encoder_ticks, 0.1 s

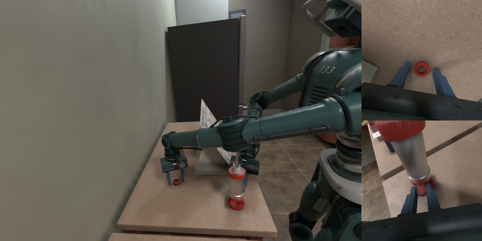R joints 59 20 -105 98 -142 13 19, 342 142 44, 8 85 -52, 100 -10 0, 19. L joints 73 7 -99 29 -89 70 151, 614 155 16, 0 -1 -100, 79 62 0, 51. Torso joints 504. Base. Camera 276 705 555, 43 -83 -36, -90 -42 -10
2715,2272,849,3167,437,2197,2261,19,2879,2128,927,2376,1038,2843,3764,51,504,0,0,2048

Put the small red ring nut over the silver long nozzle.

2713,2272,851,3167,435,2197,2261,0,2877,2126,927,2371,1037,2840,3763,51,504,0,0,2048
